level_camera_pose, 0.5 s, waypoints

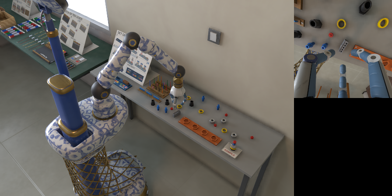R 139 1214 1327, -2 100 0, 61 1 -79, 48, tips 0 -32 147, 28 16 147, -28 16 147. Base. Camera 2099, -3 66 75, 100 4 0
R535804582498600500561501421048t500500500i500500500m500500500 B500500500

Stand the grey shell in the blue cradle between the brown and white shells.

R535823581499600500560500420048
